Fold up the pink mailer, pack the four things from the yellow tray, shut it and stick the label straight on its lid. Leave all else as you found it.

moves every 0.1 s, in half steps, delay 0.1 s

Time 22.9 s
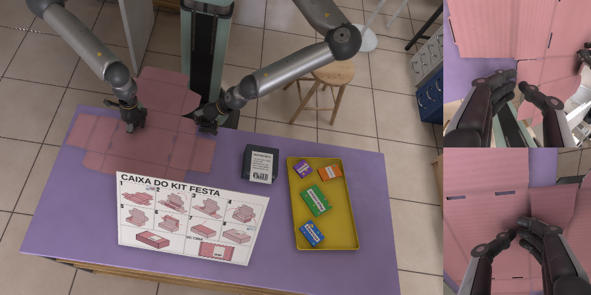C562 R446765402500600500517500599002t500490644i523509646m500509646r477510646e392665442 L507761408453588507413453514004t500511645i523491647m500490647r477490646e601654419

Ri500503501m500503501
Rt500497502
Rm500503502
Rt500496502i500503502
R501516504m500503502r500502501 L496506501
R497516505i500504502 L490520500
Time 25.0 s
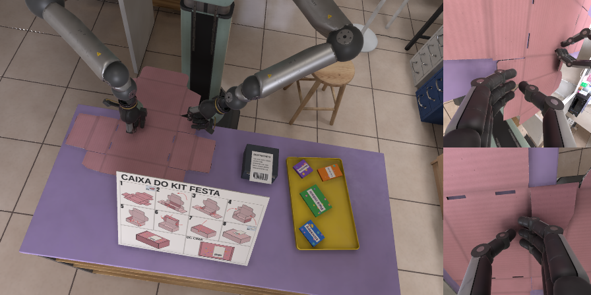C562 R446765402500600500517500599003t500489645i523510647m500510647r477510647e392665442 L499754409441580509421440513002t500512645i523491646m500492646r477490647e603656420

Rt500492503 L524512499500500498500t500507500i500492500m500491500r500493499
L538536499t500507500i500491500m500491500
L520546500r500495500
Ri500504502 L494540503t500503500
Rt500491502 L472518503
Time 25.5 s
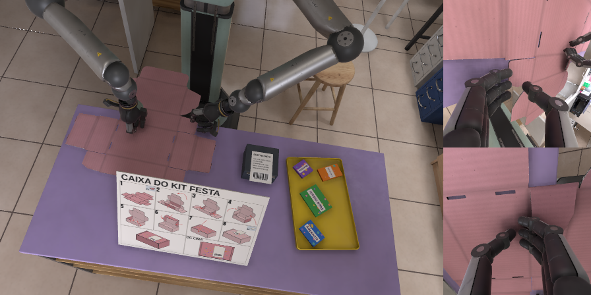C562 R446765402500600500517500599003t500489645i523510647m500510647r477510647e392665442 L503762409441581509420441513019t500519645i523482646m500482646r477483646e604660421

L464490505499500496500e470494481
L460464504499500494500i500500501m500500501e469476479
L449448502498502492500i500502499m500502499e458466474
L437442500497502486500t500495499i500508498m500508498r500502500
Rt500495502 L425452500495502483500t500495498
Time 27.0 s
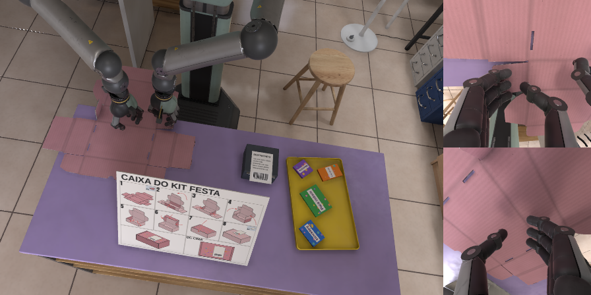C562 R440752401499600498568502573032t500474645i523524647m500524647r477523647e388652443 L472760411494600501401494516014t500514643i523482646m500483646r477485645e540649409

R479448508500562502500m500499500e491444508 Lt500499502i500503501m500504501r500502501e484498503
R483458507500550502500e497450505 Lt500497501i500504501r500504501
R493478505500524500500 Li500505500m500504500r500504500
Li500506500m500504500r500503500
Lt500492496i500505498m500505498r500504498
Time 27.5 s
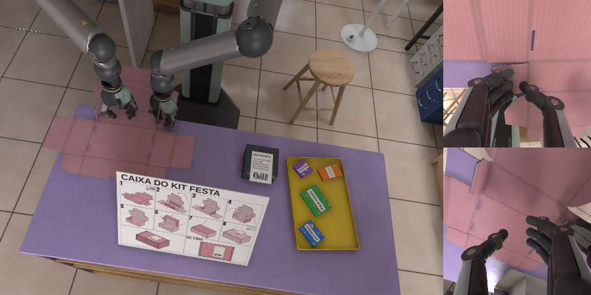C562 R437744402498600498589502545031t500475645i523524647m500523647r477523647e386642445 L472761411495600501401495516008t500512645i523487647m500487647r477489647e538649409

Lt500499500i500501500m500501500r500501500
Li500501500m500501500
Lr500499501
R505500505 L505500503t500502501
hold
hold
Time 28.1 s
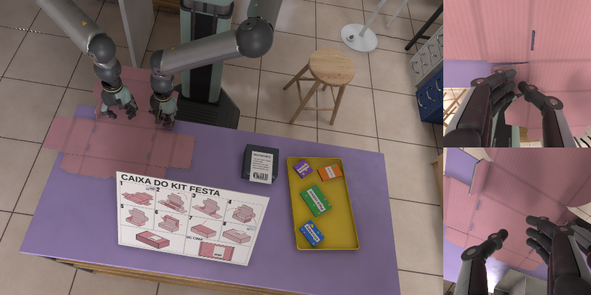C562 R437744402498600499589502546031t500475645i523524647m500523647r477523647e386643445 L472761411495600501401495516003t500511645i523490646m500490646r477490647e538649409

L502498502
hold
R500500502500498500500t500501500i500498500m500499500r500498500
R490516500500476500500t500505500i500495500m500495500r500495500
R479534498500450500500i500495500r500495500
R473544497500436500500t500505500i500495500m500495500r500495500
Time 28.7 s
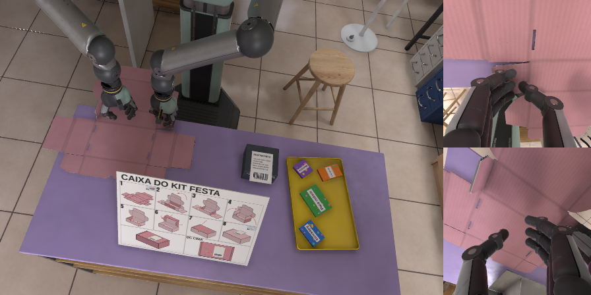C562 R435747403499600499583502556026t500477645i523521647m500521647r477520647e386643446 L472761411495600501401494516004t500511645i523490646m500490646r477490647e539649409

R471546496500432500500t500505500i500495500m500495500r500495500
R471546496502432500500t500505500i500495500m500495500r500495500e502508498
R471544496500432500500t500505500i500494500m500495500r500494500
R473542495500432500500t500505500i500494500m500495500r500495500
R473544499500434500500t500505500m500496500 L505498503498498502500t500502500i500499500m500499500r500499500
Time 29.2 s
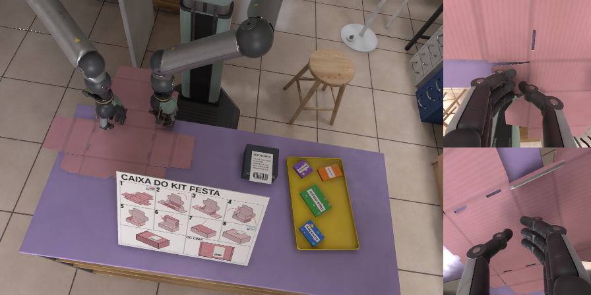C562 R427760401500600500533500594012t500484645i523513647m500514647r477513647e385646446 L472761411495600501401495516004t500511645i523490646m500490646r477490647e539648409

R487534498500458500500t500504498i500497499m500498499r500497499 L525486501502494520500i500498500m500498500r500498500e575494485
R500526500t500501500i500499500m500499500r500499500 L551472498506488542500t500501500i500499500m500499500r500499500e656492484
R511518502t500501500i500499500r500499500 L569470497506488554500t500503500i500496500m500496500r500497500e695502498
Rt500504499i500497500m500498500r500497500e507514493 L571480498507494558500t500504500i500496500m500496500r500496500e700522524
Rt500508497i500496499m500496499r500496499 L549504499506500554500t500503500i500497500r500497500e662546536
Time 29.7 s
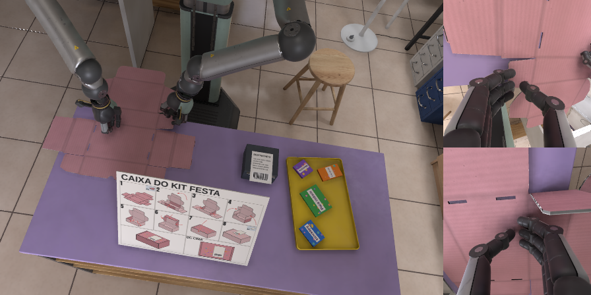C562 R424765400500600500509500600004t500488644i523509646m500510646r477509646e385649445 L482755411465593503407464509009t500514645i523487646m500488646r477488647e565648407

Rt500509496i500496498m500495498r500496498 L516536501504500540500t500505500i500495500m500495500r500495500
Rt500507497i500497499m500497499r500497499 L484546503501500526500
R500514500t500503499i500499500m500499500r500499500 L460532502
Rt500502500i500500501m500499501r500500501 L453500501500500500500
Rt500501500 L457464500501500494500
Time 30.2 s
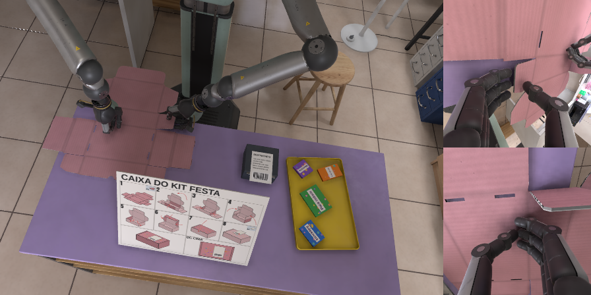C562 R425765401500600500509500600000t500494642i523505644m500508644r477505644e386649445 L480762411441581505419441508019t500519645i523482646m500482646r477482647e586661413

Ri500501501 L459446498500500490500t500498500r500501500
Rr500501501 L449446498499500482500t500495498i500502499m500502499r500503499
Rt500500501m500499501 L440458497497500476500t500489496i500506498m500505498r500506498
Rt500499501i500502501m500500501r500502501 L434474497497500474500t500482492i500510497m500510497r500510496
Re504510497 L435494499497500472500r500509497e371468495
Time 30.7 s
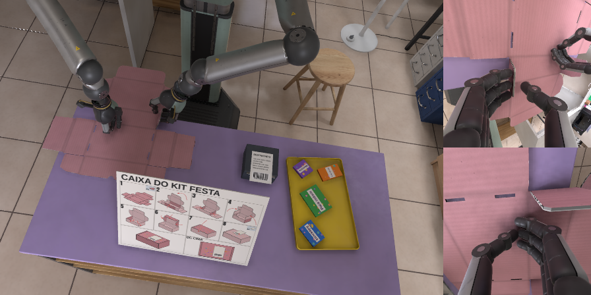C562 R425765400500600500509500600000t500494642i523505644m500508644r477505644e386649445 L466751411456590504410456508006t500510642i523486645m500486645r477486645e563650407

Rt500498501 L439510502496500468500t500485492i500509497m500509497r500509497
L447520502496498468500t500486492i500509497m500508497r500509497
L453530501496498468500t500486492i500508497r500509497
Rt500497501r500502501 L467538500498500470500t500491496i500505499m500505499r500507498
L476540503499500474500
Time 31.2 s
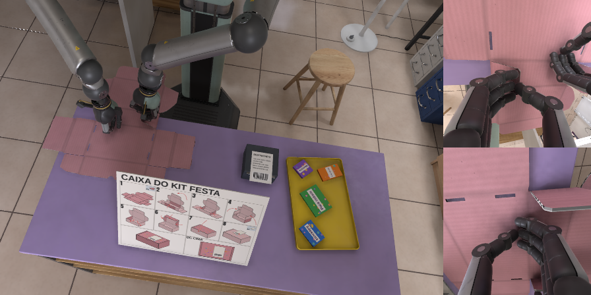C562 R425765400500600500509500600000t500494642i523505644m500508644r477505644e386649445 L453756412482598502402482509000t500504639i523493643m500491643r477492643e534647410

L484538501496500480500t500494498i500501501m500504500r500502500
Rt500499501 L492534502498500488500
Rt500500501m500499501 L498528500t500492497i500502500m500506499r500501501
Ri500501501r500501501 L500520500t500492497i500503499m500507498r500503500
L500522500t500493497i500502500m500506499r500502500
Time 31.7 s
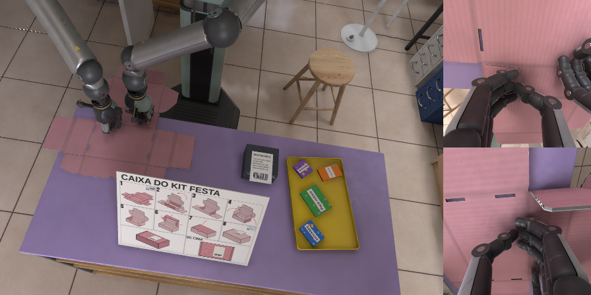C562 R425765400500600500509500600000t500494642i523505644m500508644r477505644e386649445 L450763412495600500401495509000t500503640i523495643m500491643r477496643e517652417

L498522500500500500500t500495498i500501500m500505500
Rt500499501i500502501m500500501r500502501 L502504500501500506500t500496499i500499501m500504501r500500501
Rt500498501 L512474498501500516500t500498499r500499501
L532446496502500522500t500499500i500498501m500503500r500498501
Rt500497501r500502501 L554428496501500528500t500504502i500496502m500501500r500496502
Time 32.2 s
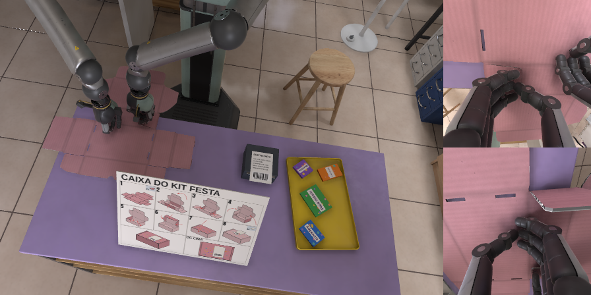C562 R425765400500600500509500600000t500494642i523506644m500509645r477506645e386649445 L451759412488599501401488509000t500503641i523495644m500490646r477496644e522651415

L574436494503500524500t500509504i500493503m500498501r500493503
L591450484503500516500t500511504i500493503m500497501r500493503
Rt500498501 L607456473502502510500i500495501r500495501
Rt500499501 L627450461e633458504
Rm500499501r500501501 L606458467i500499500e604458512
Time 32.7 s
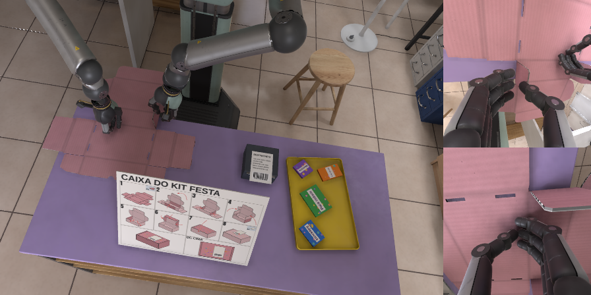C562 R425765400500600500509500600000t500493642i523506644m500508644r477506644e386649445 L479742405472596502404472509009t500514645i523487646m500487647r477488646e565638408

Rt500500501 L550480484t500501500r500499500e544484508
L511496496e511496502
Rt500499501
Rr500502501
R509492504500520500500t500497501i500503501m500501501r500503501 L519496502
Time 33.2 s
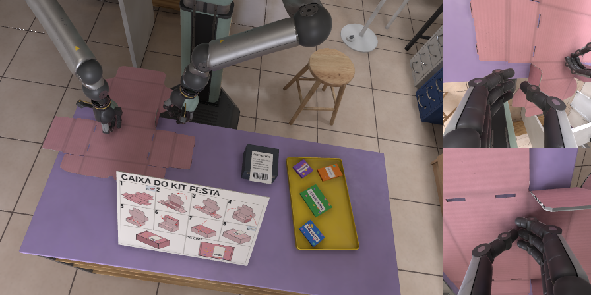C562 R425765400500600500509500600000t500494642i523506644m500508645r477506645e386649445 L485739403472596502404472509010t500515645i523487647m500487647r477487646e571635409

R522454506498552500500t500491502i500509502m500506502r500509502 L556490505
R543426510498576500500t500485502i500514502m500512502r500514502 L584482510
R563424520498584500500t500485502i500514501m500513501r500514501 L593480515
R577442528498584502500t500489501e528484478 L587486518498488509500t500497500i500503500m500503500r500503500
R587454528500586502500 L578496523492466522500t500496498i500502499m500503499r500502499
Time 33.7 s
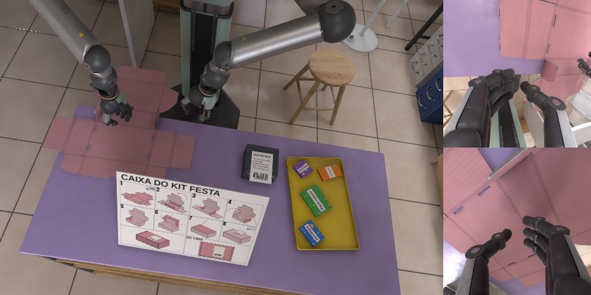C562 R437751404499600498567502574025t500478645i523521647m500521647r477521647e386645445 L504736405470595501405470506009t500514645i523487647m500487647r477488646e592633416

R591464527500584500500 L570502527488450535500t500499500i500501500m500502500r500501500
R593472529500584500500e558488462 L569502531487444539500t500498500i500501500m500501500
R594480531500584502500e575476457 L552500525489456529500t500494498i500503499m500503499r500503499e604546586
R594488535500584502500e581480458 L523498514494480513500t500501500i500500501m500501500r500499500
R570516527500566500500t500503500i500497500m500497500r500497500e565504467 Lt500497498i500502499m500503499r500502499
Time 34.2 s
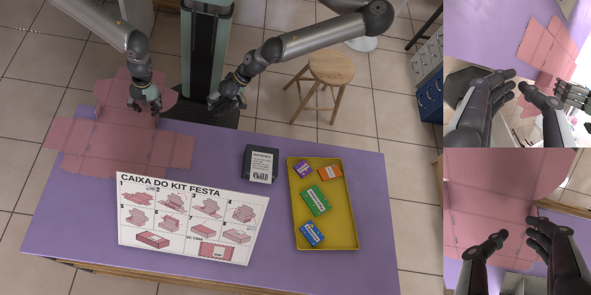C562 R463744411496600499600504506030t500476645i523523647m500523647r477523647e403641434 L519735410450584477420446476001t500510644i523490646m500491646r477490646e623644436

R529554513502534500500t500504499i500498500r500498500e539536480 Lt500502501i500500501m500499500r500500501
R503566504t500502500i500499500m500499500e517546491
R498560502500500498500t500504500i500497500m500496500r500496500e507542495 L498502502
R499536504t500505500i500495500m500495500r500495500e502526500 Lt500501501
R501514504t500505500m500495500r500495500e504510497
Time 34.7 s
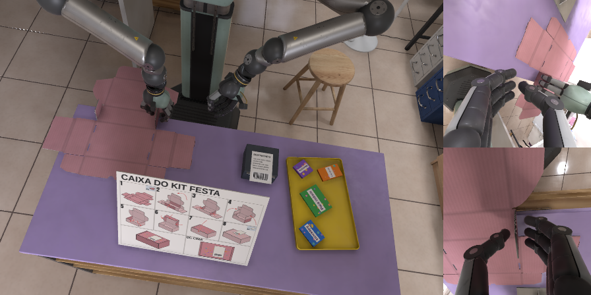C562 R467757412496600501600504491022t500479645i523520647m500519647r477519647e408649431 L518736410451584477420446476004t500511644i523490647m500490646r477490647e622644436

Rt500505500i500495500m500495500r500495500
Rt500505500i500495500m500495500r500495500
Rt500505500i500495500m500495500r500495500
Rt500505500i500495500m500494500r500495500
Rt500505500i500495500m500494500r500495500
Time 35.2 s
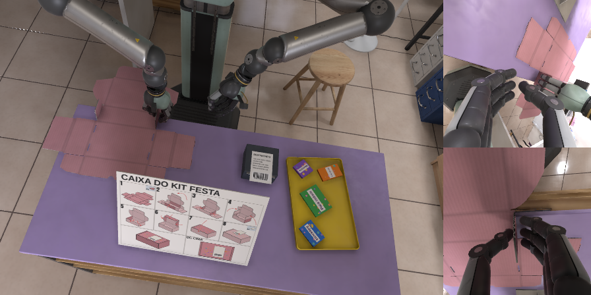C562 R467758412496600500600504491008t500486645i523513647m500512647r477512647e409650431 L518736410450584477420446476004t500512645i523490647m500490646r477490647e623644436

Rt500505500i500495500m500494500r500494500 L498498502500498500500
Rt500505500i500495500m500495500r500494500
Rt500500499i500495500m500499500 L498498502500500500500
Rt500510495i500496498m500494497r500495497
Rt500519489i500492495m500489494r500491494
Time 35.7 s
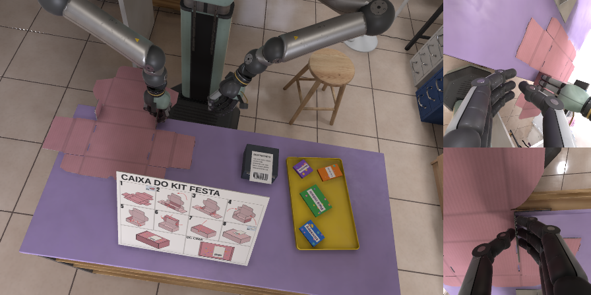C562 R467758413496600500600504491000t500489645i523507647m500507648r477507648e409650431 L518736410450584477420446475004t500512645i523490647m500490646r477490647e623644436

Rt500526485i500489494m500486493r500488493
hold
hold
hold
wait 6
R496498503 L494500503
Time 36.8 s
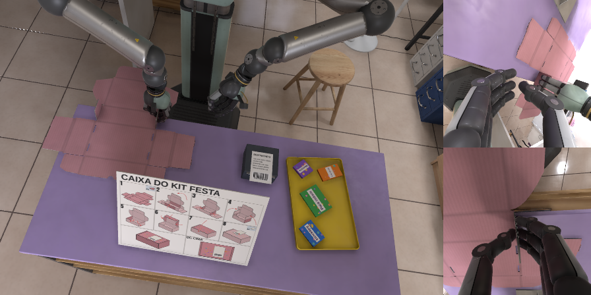C562 R467758413496600500600504491000t500491644i523506646m500506646r477506646e409650431 L518736410450584477420446475004t500512645i523490647m500490646r477490647e623644436

R494498503
hold
hold
hold
R489498514500492500500t500522487
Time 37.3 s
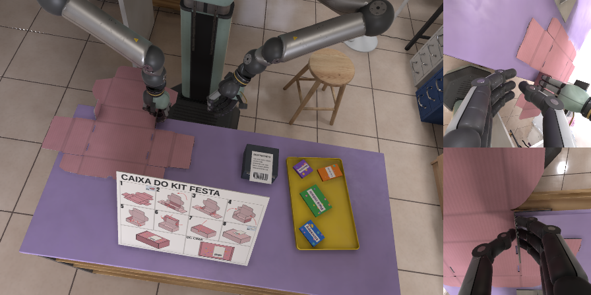C562 R466758413496600500600504491000t500492644i523506646m500506646r477506646e408650432 L518736410451584477420446475004t500512645i523490647m500490646r477490647e622645435

R475498527500484500500
R459498541500474500500t500521488i500490495m500488494r500489495
R449498551500464500500t500520489r500490495
R443498554498462500500i500491496r500490496
R439500551498462500500t500519490
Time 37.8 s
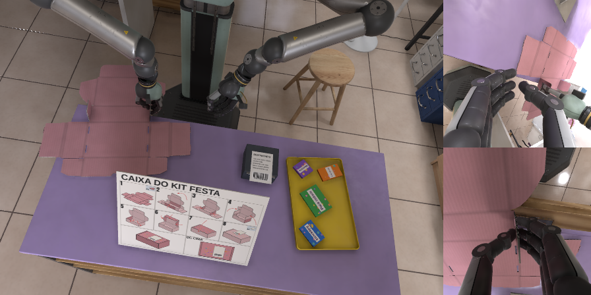C562 R457758422496600500599504514000t500491644i523507646m500506646r477506646e400648435 L518736410450584477420446475004t500512645i523490647m500490646r477490647e622645435

R435500545500462500500e444486537
R433500544500460500500 L498498502
R436498539500460500500i500487495m500489495r500494497
R434498535500462500500
R432498530500462500500e439508561
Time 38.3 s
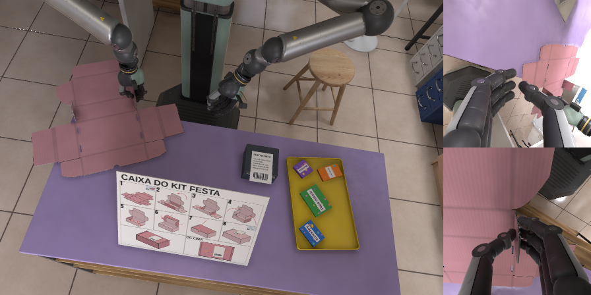C562 R438758434497600498586503551000t500491644i523507646m500506647r477506646e380645450 L518736410450584477420446475004t500512645i523490647m500490646r477490647e622644435

R430500526500460502500i500490495r500491496e436514570 Le498498498
R431500522500460502500e443512572
R430498516500460500500e444514578
R431498511498462500500e452508577
R431500510498462502500e463504570
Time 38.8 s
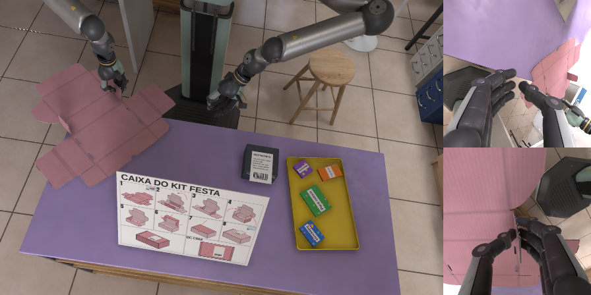C562 R419758439498600497562503578000t500492644i523507646m500506647r477506646e365648471 L517736410451584477420446475004t500512645i523490647m500490646r477490647e622644435

R431498503500460502500e466510568
R433498499500460502500e473510562
R432498495500460502500e478506555
R435498492500460500500e488498543
R438498488500462500500
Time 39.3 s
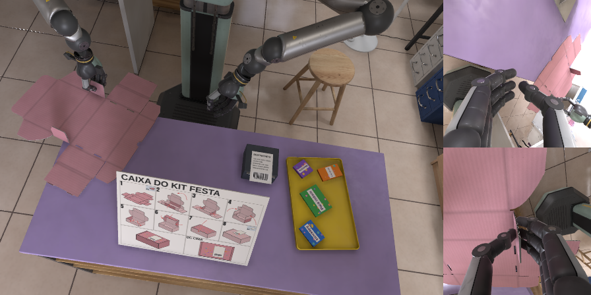C562 R402758439499600497533503594000t500492644i523507646m500506647r477506646e359650486 L517736410451584477420446475004t500512645i523490647m500490646r477490647e622644435

R442498483498460502500
R447498480498460502500
R452498473500460500500
R455498468500462500500
R459498465498460502500
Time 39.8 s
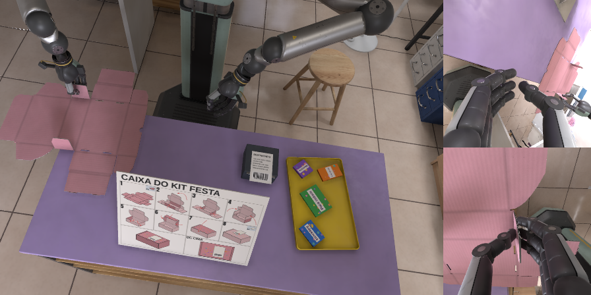C562 R386758432501600497494503600000t500492644i523507646m500506647r477506646e357649491 L517736410451584477420446475004t500512645i523490647m500490646r477490647e622644435

R462496463498460502500
R466496462500460502500
R470498459500460500500
R475498456500460500500
R482498451498460502500e514504457
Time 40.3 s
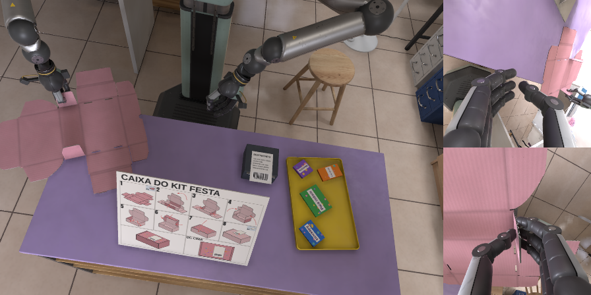C562 R377758422502600497461503592000t500492644i523508646m500506647r477506646e358648486 L517736410451584477420446475004t500512645i523490647m500490646r477490647e622644435

R492498447498462502500
R501498443500462500500
R508496439500460500500
R514496436498460500500
R518498435498462502500
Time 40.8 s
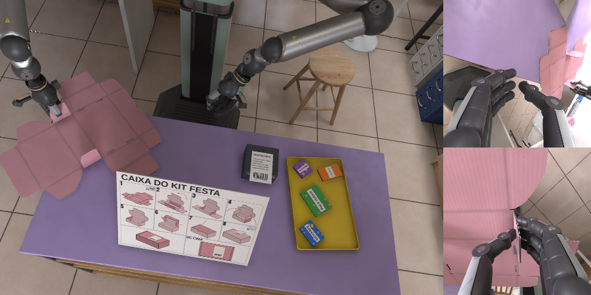C562 R376758406503600498430504571000t500492644i523508646m500506647r477506646e364648473 L517736410451584477420446475004t500512645i523490647m500490646r477490647e622644435

R524498426500464502500
R531496417500468500500
R534496412498470500500
R534498412498472500500
R531496429498478500500
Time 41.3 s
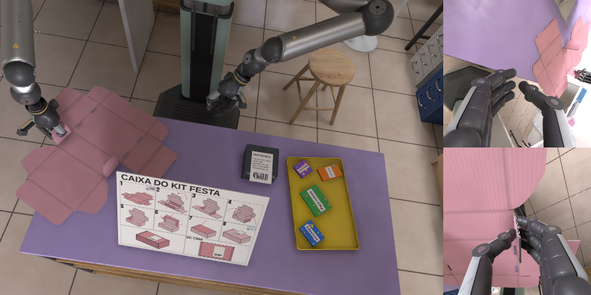C562 R383758384503600499411504546000t500492644i523507646m500506647r477506646e377649453 L517736410451584477420446475004t500512645i523490647m500490646r477490647e622644435

R523496449500484502500
R510498478500492502500
R503498495498496500500t500518491
hold
hold
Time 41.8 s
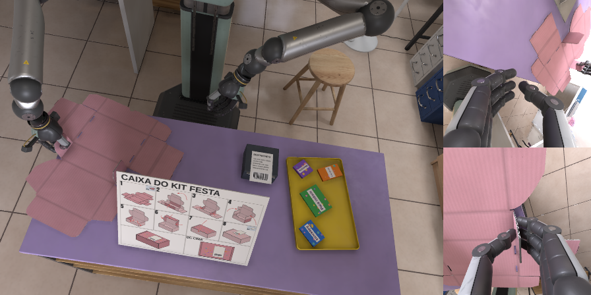C562 R387758374503600499407503536000t500492644i523507646m500506647r477506646e389651443 L518736410451584477420446475004t500512645i523490647m500490646r477490647e622644435

R500498502t500514493i500492496m500491496r500493497
Rt500505498i500497499m500497499r500498499
Rt500499500i500501500m500501500r500501500
hold
Rt500499500i500501500m500501500r500501500
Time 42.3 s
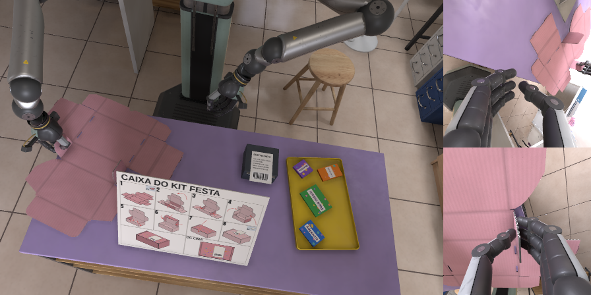C562 R387758374503600499407503536000t500490644i523509647m500508647r477507647e389651443 L518736410451584477420446475004t500512645i523490647m500490646r477490647e622644435

hold
Rt500497500i500503500m500503500r500503500
Rt500493500i500506500m500508500r500507500
Rt500489500i500509500m500510500r500510500
Rt500492500
hold
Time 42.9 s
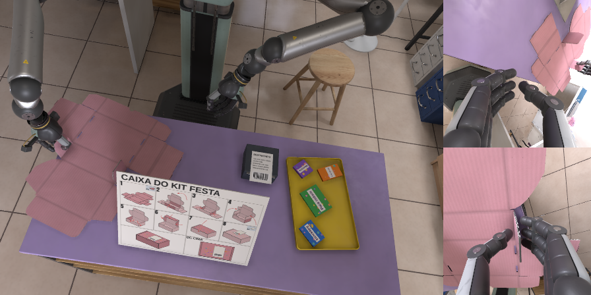C562 R387758374503600499407503536019t500481645i523517646m500517647r477517647e389651443 L518736410451584477420446475004t500512645i523490647m500490646r477490647e622644435

hold
Rr500501500
hold
R500496502
R500494502
R501486504
R501448504
